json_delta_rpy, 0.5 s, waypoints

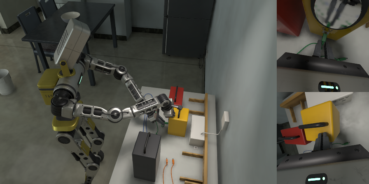R 682 -59 187, 37 30 -88, -11 -92 -37, 4. L 624 -13 51, 65 -9 -75, -14 -99 0, 12. Base. Camera 516 -1072 1274, -4 75 -66, 100 3 -3

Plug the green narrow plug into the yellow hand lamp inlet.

{"right": {"position": {"x": 2.8, "y": 1.8, "z": -14.9}, "rotation": {"roll": 0.2, "pitch": 0.1, "yaw": -0.1}, "grip": 0.06}, "left": {"position": {"x": 4.6, "y": 0.4, "z": -4.0}, "rotation": {"roll": 0.0, "pitch": -0.1, "yaw": 0.0}, "grip": 0.00}, "base": {"forward": -0.2, "left": 0.0, "turn_left": 0.0}}
